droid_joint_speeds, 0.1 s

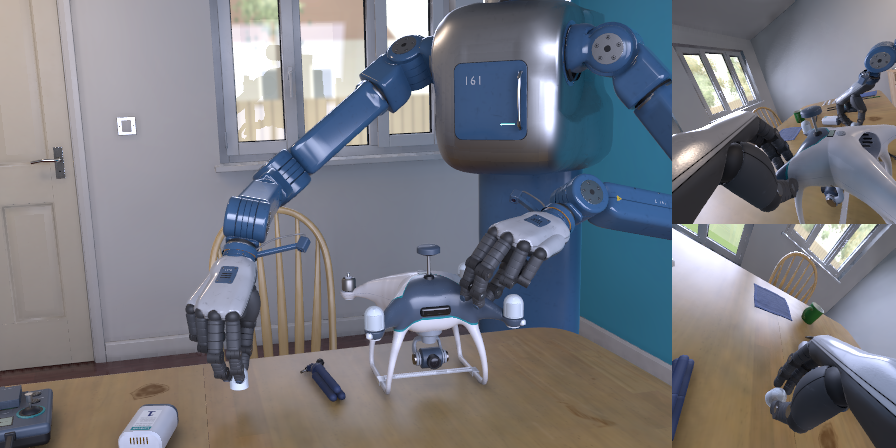R joints 47 29 -53 73 39 -54 19, 898 -192 809, 1 -1 -100, 96 29 1, 21, tips 21 44 177, 34 87 178, 9 86 178, -14 57 91, -31 56 83. L joints 3 42 -26 126 9 -44 52, 656 167 921, 39 -36 -85, -90 4 -43, 26, tips 21 -42 176, 34 -92 178, 9 -86 178, -14 -60 82, -31 -58 74. Torso joints 449. Camera 1795 621 1283, -82 -54 -18, -54 84 -4

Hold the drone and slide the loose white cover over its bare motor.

[0.01, 0.01, 0.01, 0.03, 0.01, -0.03, 0.00, 0.87, 0.000, 0.000, 0.000, 0.000, 0.000, 0.000, 0.000, 0.000, 0.000, 0.000, 0.000, 0.000, 0.000, 0.000, 0.000, 0.00, 0.00, 0.00, 0.00, 0.00, 0.00, 0.00, 0.91, 0.000, 0.000, 0.000, 0.000, 0.000, 0.000, 0.000, 0.000, 0.000, 0.000, 0.000, 0.000, 0.000, 0.000, 0.000, 0.000]
